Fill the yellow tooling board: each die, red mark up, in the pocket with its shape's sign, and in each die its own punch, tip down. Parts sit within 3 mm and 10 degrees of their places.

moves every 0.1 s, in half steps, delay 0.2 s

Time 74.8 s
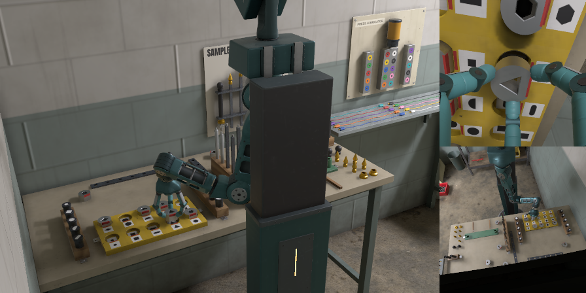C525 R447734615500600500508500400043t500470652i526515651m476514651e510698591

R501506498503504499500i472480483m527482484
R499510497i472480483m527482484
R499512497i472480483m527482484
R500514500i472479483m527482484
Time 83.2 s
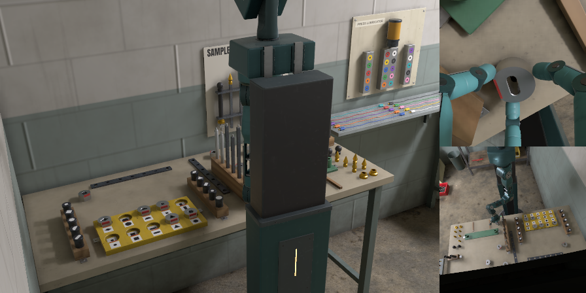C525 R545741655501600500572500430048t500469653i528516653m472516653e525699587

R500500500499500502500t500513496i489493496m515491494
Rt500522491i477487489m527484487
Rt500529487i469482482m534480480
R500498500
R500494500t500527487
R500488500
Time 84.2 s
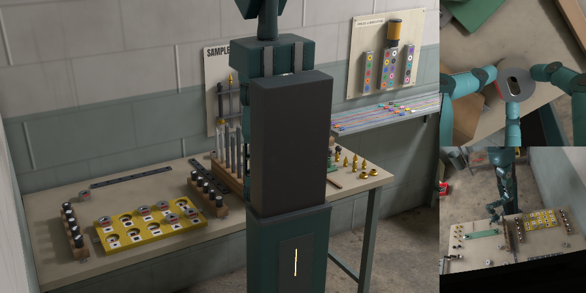C525 R545736656498600502572502431043t500471652i527515652m474515652e527699589

R495388543522492516500
R488382545525488517500
R485378541530484517500
R482378538530482517500
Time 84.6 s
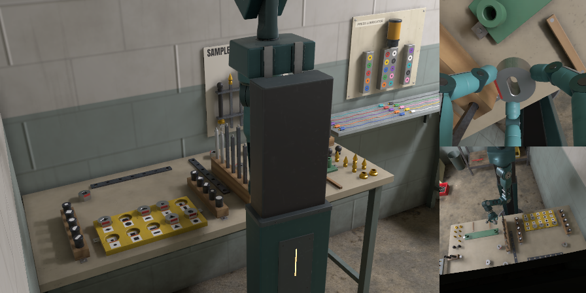C525 R544716664489598515574518436043t500472652i527515652m474515652e534698600

R477378534530480517500
R475378529530478517500
R469378522530478517500
R463380515530476517500
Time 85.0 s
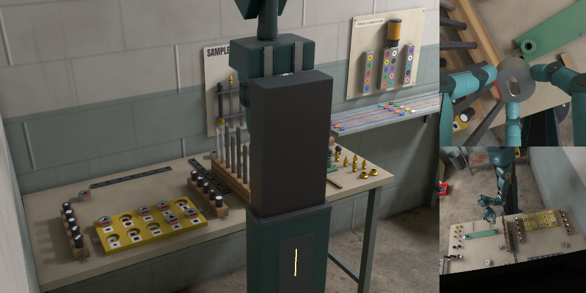C525 R539689673473590533579541454043t500472652i527515652m474515652e545694613

R450386505529470519500
R438396493529466519500
R419424477523462518500
R404456464516460518500
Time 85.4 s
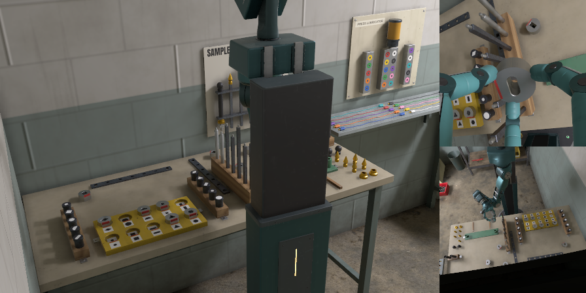C525 R529663675454577545579558481043t500472652i527515652m474515652e553687624

R396496452509458515500
R397530446504460510500
R402552444500464504500
R409566442498468499500
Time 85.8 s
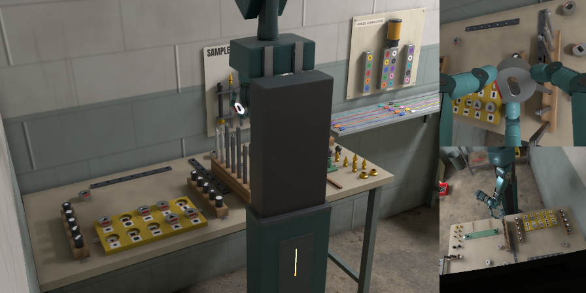C525 R507657667434566535573567511043t500472652i526515652m474515652e544691623

R413574440499470493500
R415576438498470488500
R413572438501470483500m533480480
R411568437503470477500m533480480
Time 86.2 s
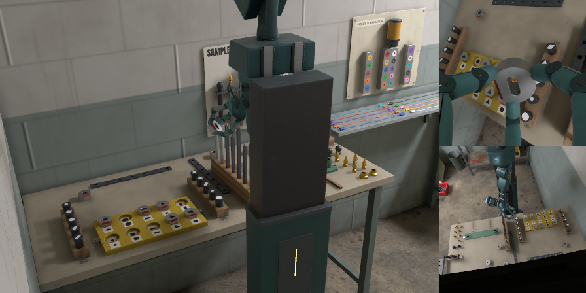C525 R485673652430569515570565530043t500472652i527515652m474515652e531697609

R410568434506468474500m533480480
R410568434508466471500m532480480
R414570436509462469500m532480480
R415576438509460469500m532480480
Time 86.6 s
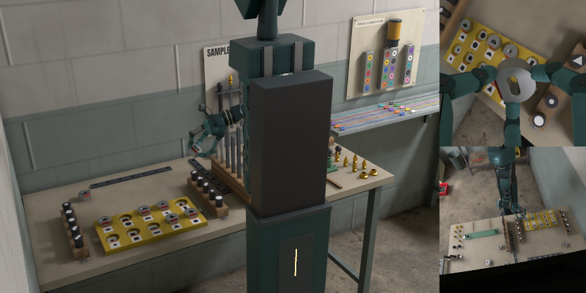C525 R468687639440580504572552546043t500472652i526515652m474515652e524698601

R419580440509458467500m532479480
R421582439510456465500m532479480
R422586437513456464500m532479480
R424588438513456464500m532479480
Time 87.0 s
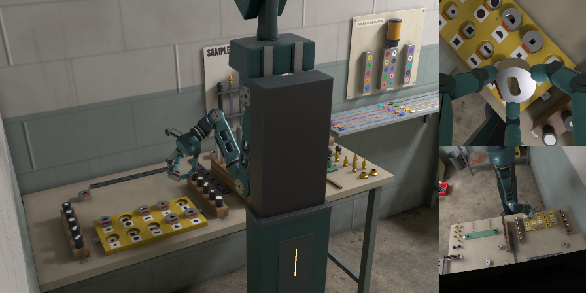C525 R450704625462592494564531570043t500472652i526515652m474515652e515697602

R434588440515458465500m532479480
R443584444516462468500m532479480
R459572457512470477500m532479480
R475556472508480486500m532479480
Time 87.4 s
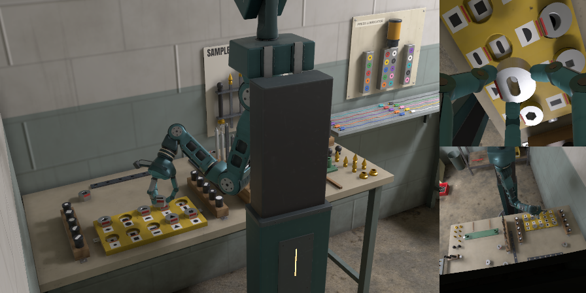C525 R433726610493600497541506591043t500472652i527515652m474515652e500694602

R490532487505490493500i470483483m532479480
Ri470483483m532479480
R501498503500500500500i470483483m532479480
Ri470483483m532479480
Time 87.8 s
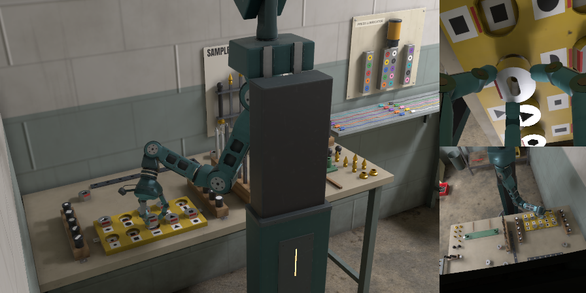C525 R430734606500600501532499595043t500472652i527515652m474515652e496693601

Ri470483483m532479480
Ri470483483m532479480
R503500499i470483483m532479480
R503504499498498499500i470483483m532479480
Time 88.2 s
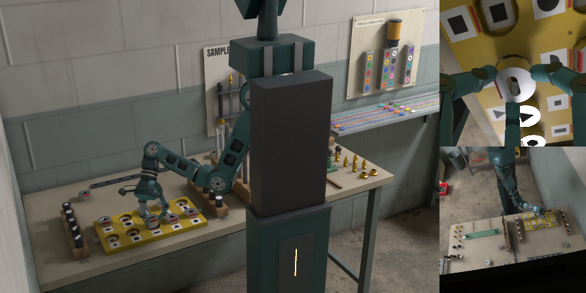C525 R430734606500600500532500595043t500472652i527515652m474515652e496693601

R503510499i470483483m532479480
R500512500i470483483m532479480
R500514500i470483483m532479480
R500514500i470483483m532479480
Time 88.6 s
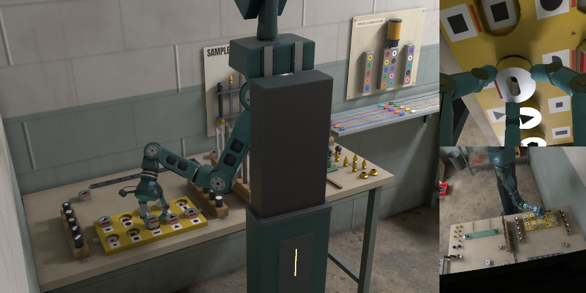C525 R431736606500600500531500595043t500472652i527515652m474515652e496693601

R500510500i470484484m532479481
Ri470484484m532479481
Ri470484484m532479481
Ri470484484m532479481
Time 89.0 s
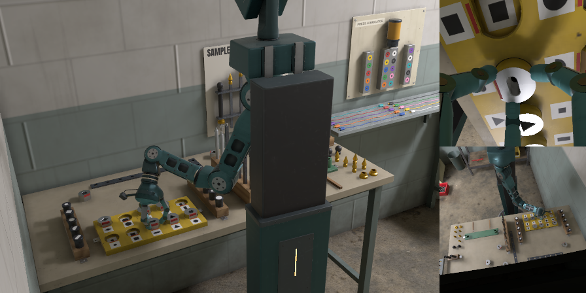C525 R431739606500600500531500595043t500472652i526515651m474515652e497693601

R500500500500500500500t500520491i477487489m525483487
R500502500t500507498i492495497m509494497
R500504500t500499500i501500500m499500500
Rt500499500
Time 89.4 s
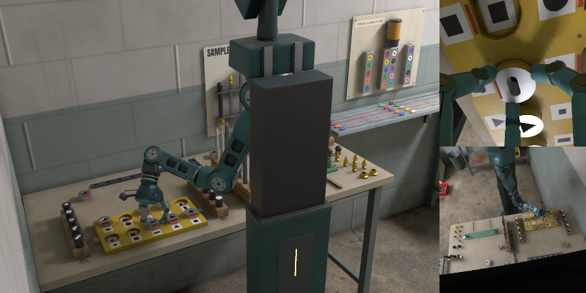C525 R431739606501600500531500595044t500471652i527515652m473515653e496693601

R501502498t500499500i501501500m499501500
Rt500498500i501501500m499501500
R500500500t500494500i505503500m495503500
R500484500t500488500i511506500m490506499
R500464500500502500500t500485500i514508501m488507500
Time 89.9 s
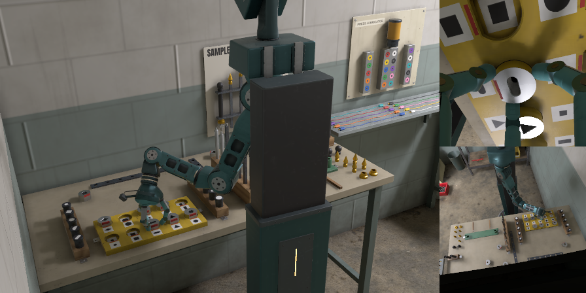C525 R430740606500600500531500595051t500467653i530517652m470517653e496693601

R496448505501506498500i509505501
R487436510501512498500i504502500m495503500
R471418518502524496500
R459402524500538494500
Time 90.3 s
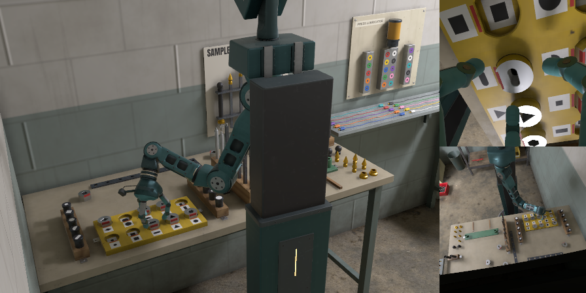C525 R430731607501600500534500594078t500453653i542524653m459523653e493691602

R453396528500546494500
R455400529500546494500
R462416523500540494500
R473440517500530496500
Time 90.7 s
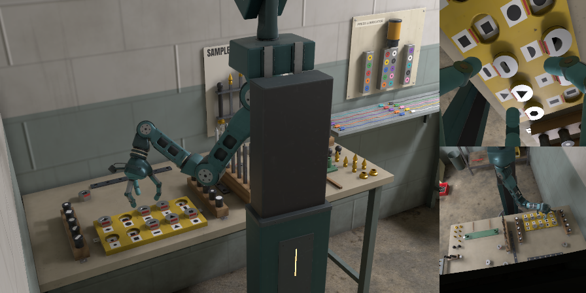C525 R420707613505600499563497578079t500452653i541524652m458524653e480683607

R485468509500516500500
hold
R500500500500500500500
hold
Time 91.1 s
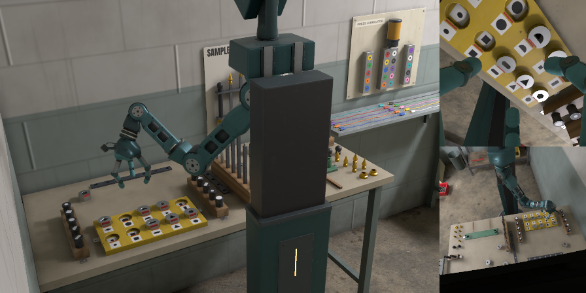C525 R416699615507600498574496568079t500452653i541524652m458524653e475679609

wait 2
R500492500e500494500
R502480501e500480500
R500466500e500466500
R501454498e498458499
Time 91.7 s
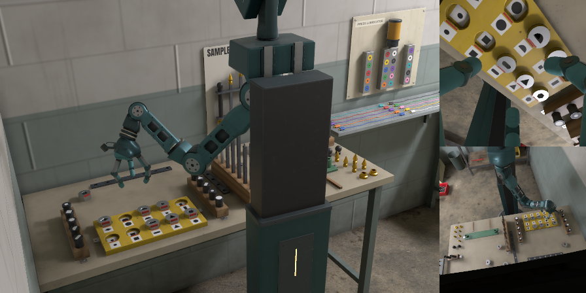C525 R416697615507600498573496568079t500452653i541524652m458524653e475677609

R501448498e496454500
R500452500e497456501
R500460500e500460500
R502462501e500462500
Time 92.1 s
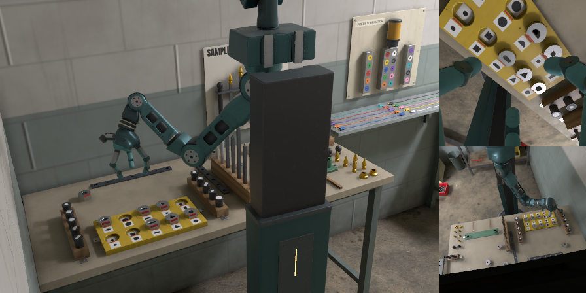C525 R416687615507600498573496568079t500452653i541524652m458524653e474667610

R502462501e500462500
R500462500e500460500
R500460500e500460500
R500460500e500460500
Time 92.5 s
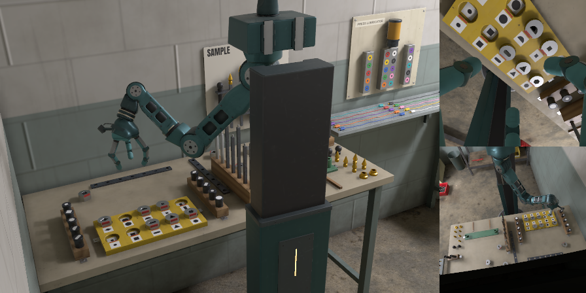C525 R416679615507600498573496568079t500452653i541524652m458524653e474659610

R500460500e500460500
R500464500e503462499
R500474500e505466498
hold
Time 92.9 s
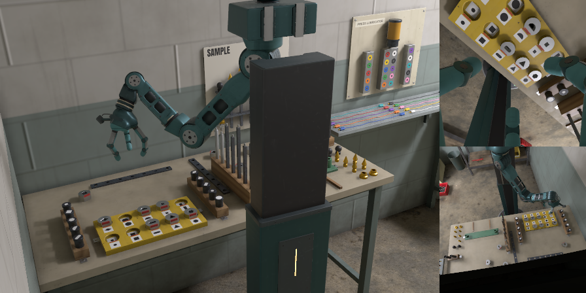C525 R416669615507600498573496568079t500452653i541524652m458524653e475650610

hold
hold
hold
hold
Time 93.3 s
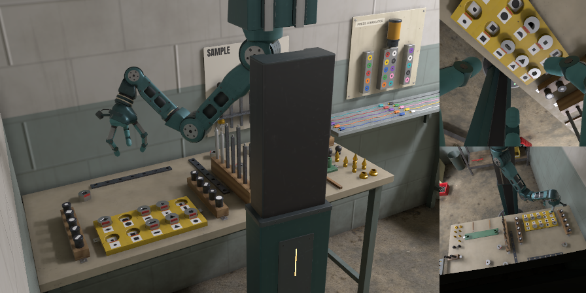C525 R416668615507600498573496568079t500452653i541524652m458524653e475648609

hold
B498500492
B494500478
R502498501 B490500461
B486501447
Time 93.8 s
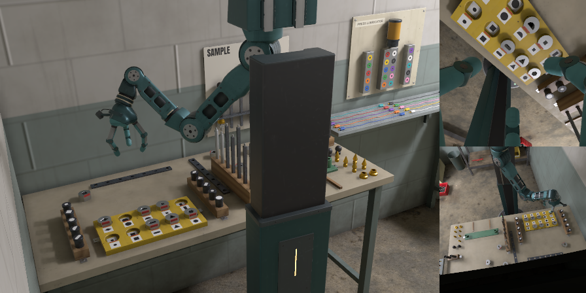C525 R417668617507600498574496567079t500452653i541524652m458524653e477648610

R504498499 B483501437
B482501433
B482501434
R498500502 B483501437
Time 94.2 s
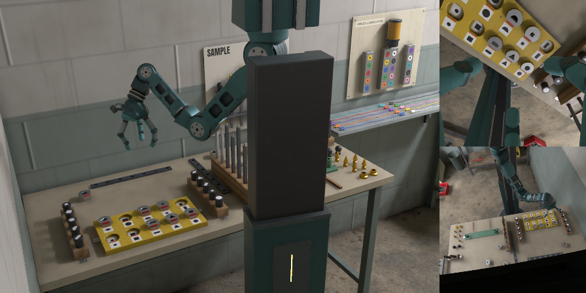C525 R430668631506600497586496551079t500452653i541524652m458524653e486648613

R498500502 B486501446
B489501459
B493500475
R498500500 B499500489
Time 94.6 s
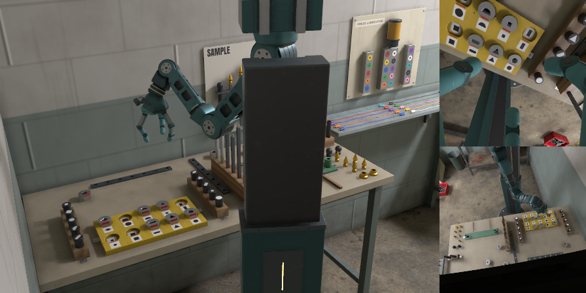C525 R443668641506600496593496536079t500452653i541524652m458524653e496648614

B510500489
R498502502 B525500475
B539499457
R504504516 B549498444
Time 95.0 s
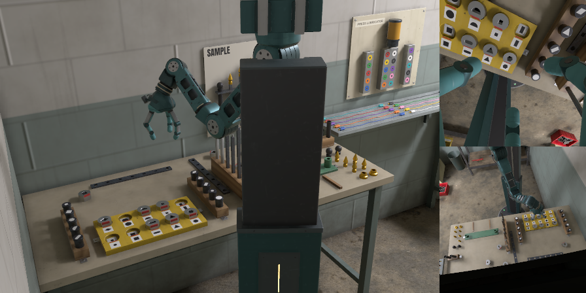C525 R447667648506600496595496532079t500452653i541524652m458524653e499648620

B554497438
R507500507 B554497440
B548498448
B537499460
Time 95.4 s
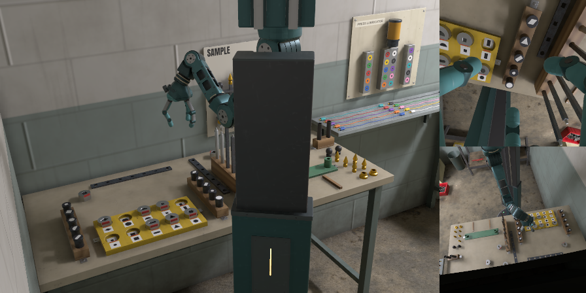C525 R469668688505600494599496514079t500452653i541524652m458524653e514648649

B522499475
B510500494
R493498490 B513500515
B527501533
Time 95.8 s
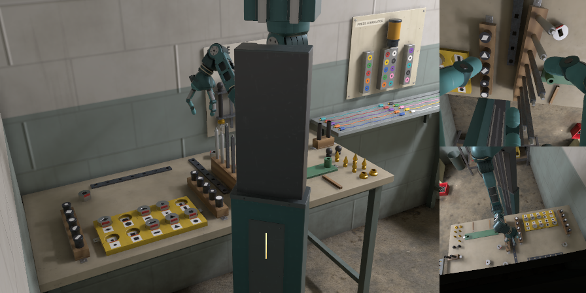C525 R481668704504600494600497506079t500452653i541524652m458524653e522648661

R497502503 B542501545
B549502550
B549502549
B540501541
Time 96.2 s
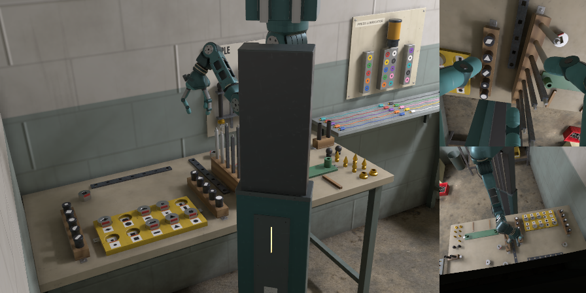C525 R473667707505600496599496516079t500452653i541524652m458524653e518648673

B525500526
B509500511
R500492482
hold
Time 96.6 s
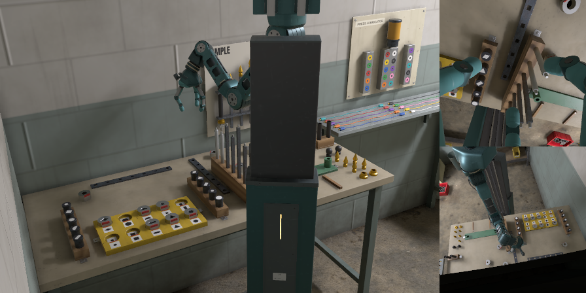C525 R465668717505600494596496527079t500452653i541524652m458524653e515648683

hold
hold
R499504508
hold
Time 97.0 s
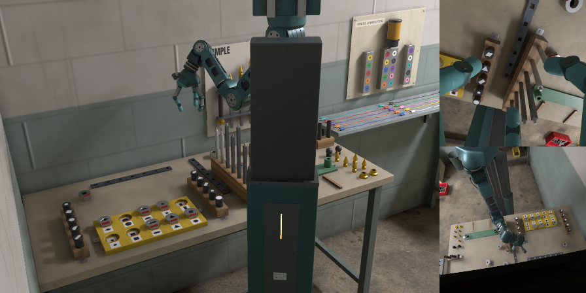C525 R466667714505600496596496527079t500452653i541524652m458524653e515648682

hold
hold
hold
R524508522500506500500
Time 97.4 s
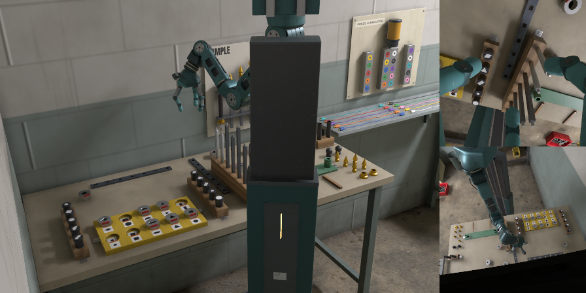C525 R465668715505600495596496526079t500452653i541524652m458524653e515648682

R550516542500514502500
R575528554502520504500
R593536557504524506500
R604546550506528505500
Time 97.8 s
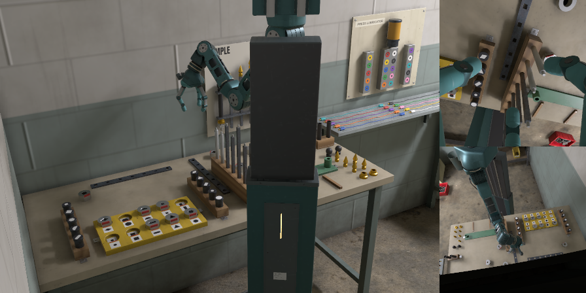C525 R472670720504600495598497520079t500452653i541524652m458524653e522650684

R604556542510532505500
R595572530510532505500
R584586519506532503500
R573600504500532502500
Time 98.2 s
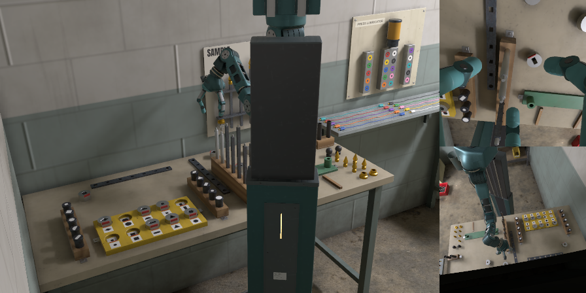C525 R497684732498600501600502495079t500452653i541524652m458524653e537659677

R561608491496530502500
R551612480494528502500
R542612472494526500500
R529608463498522498500
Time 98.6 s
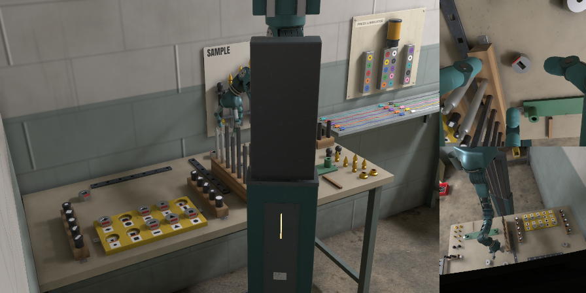C525 R511707730496600499596504472079t500452653i541524652m458524653e546665664

R517600458502516494500
R505582463503510494500
R496560474504504496500
R495532486
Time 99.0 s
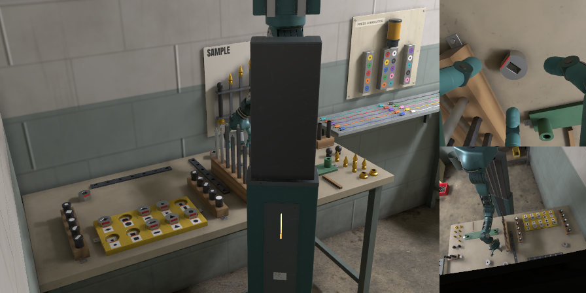C525 R515726723498600499592501460079t500452653i541524652m458524653e549667652

hold
hold
hold
hold
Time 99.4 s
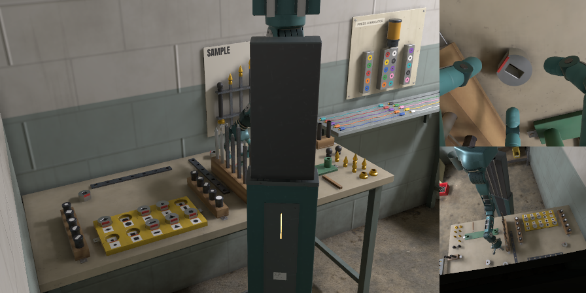C525 R514732721500600500591500459079t500452653i541524652m458524653e549668651

hold
R502510500t500505500i496498500m504497500
R504520500
R502528500t500505500i496498500m504497500
R500532500t500505500i496498500m505497500
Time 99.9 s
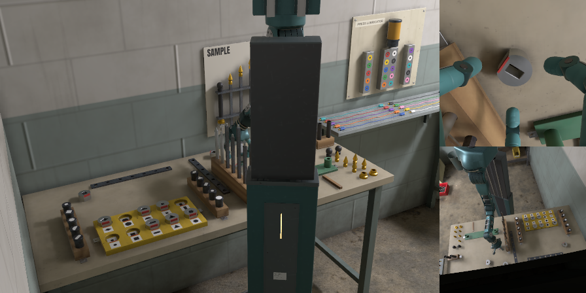C525 R515735720500600500591500459073t500456653i539523652m461523653e549668651

R500530498t500505500i496498500m505497500
R500522500t500505500i496498500m505497500
R500512500t500506500i496498500m505497500
Rt500506500i496498500m505497500
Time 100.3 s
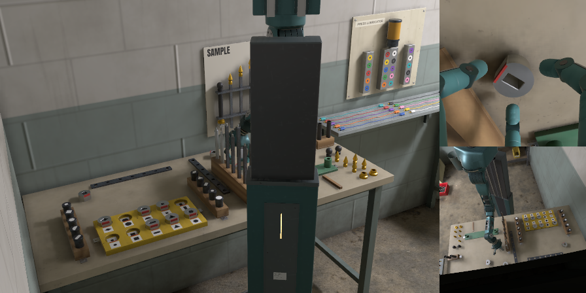C525 R515740720500600500591500459064t500461653i536521652m465520653e549667652

Rt500506500i496498500m505497500
Rt500506500i496498500m505497500
Rt500506500i496498500m505497500
Rt500506500i496498500m505497500
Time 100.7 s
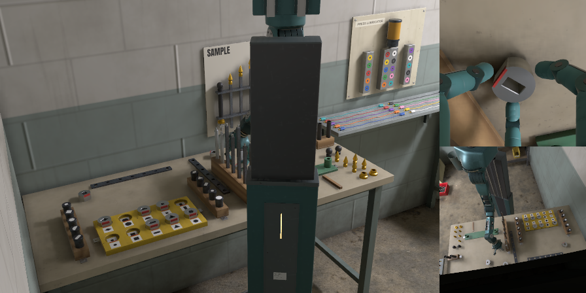C525 R515741721500600500591500459051t500468653i531518652m471517653e549667652

Rt500506500i496498500m500500499
Rt500506500i499500500m500500499
Rt500507497i491495497m511494496
Rt500514493i482490492m522488491
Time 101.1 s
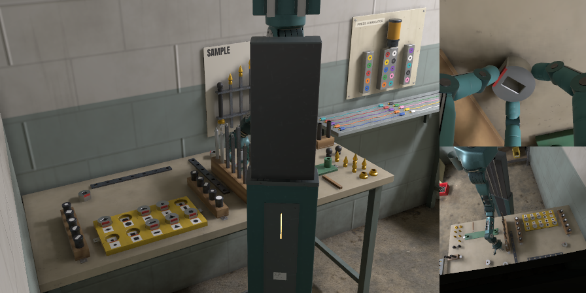C525 R515741721500600500591500459043t500475653i529517653m472516653e549667652

Rt500517491i475486488m527485487
Ri476487489m525486488
Rt500518492i475486488m526485487
Rt500520490i472485486m529484484
Rt500522489i469483484m532482482
Rt500523488i468482482m533481480
Ri468483482
R500494500i468483482
R500486502
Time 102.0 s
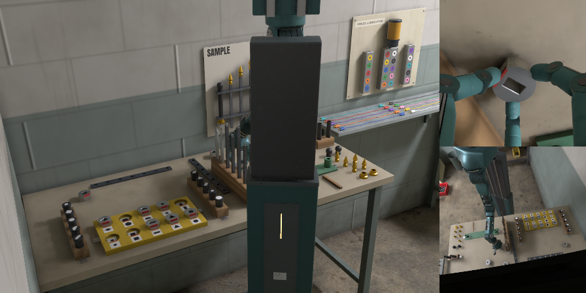C525 R515741721500600500591500459039t500476652i527516652m474515652e549667652

R502472506500498500500
R503456516502494500500
R499432532504482502500i468483482
R490414549506470502500i468483482m533482480
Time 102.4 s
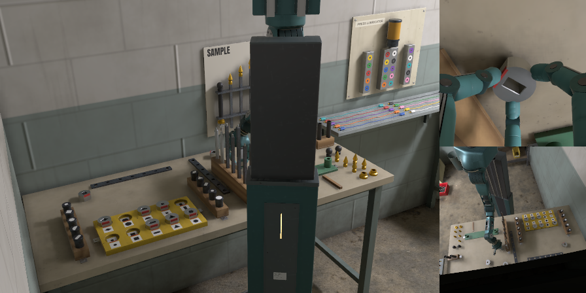C525 R515736722500600500592500461039t500476652i527516652m474515652e549667652

R475404558508458499500i468483482m533482480
R461404559510448497500i468483482m534482480
R440406553510442497500i468483482m534482480
R423414542510438495500i468483482m534482480
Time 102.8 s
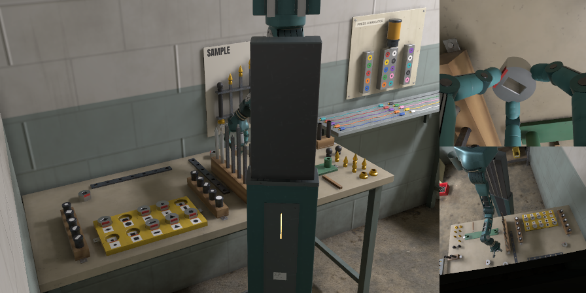C525 R511719732499600505599502485039t500476652i527516652m474515652e545664665

R410422527507438493500i467484482m534482480
R399430516505438492500i467484482m534482480
R392440503503438492500i467484482m534482481
R390450485503438492500i467484482m534482481
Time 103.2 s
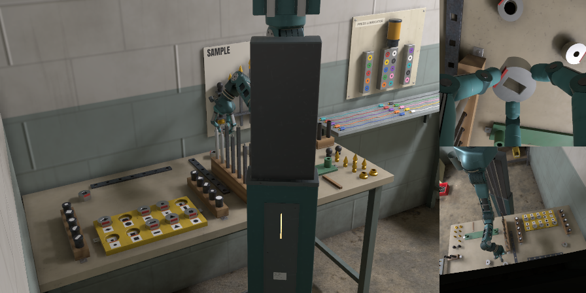C525 R494701741499599512595497532039t500476652i527516652m474515652e534656682

R394468461501440492500i467484482m534482481
R402486436497442490500i467484482m534483481
R417506417495446490500i467484482m534483481
R432522405495450492500i467484482m534483481
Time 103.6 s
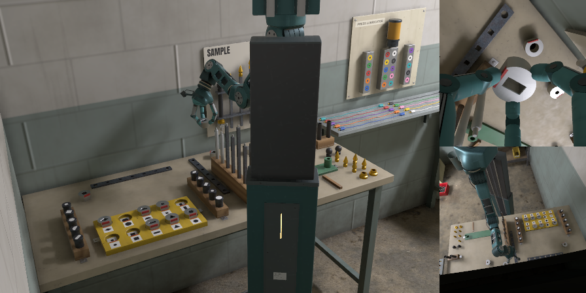C525 R468693733501599512566490575039t500476652i527516652m474515652e517646687

R445536398493454493500i467484482m534483481
R457542393493456493500i467484482m534483481
R467544392494456495500i467484482m534483481
R473546392494456495500i467484482m534483481
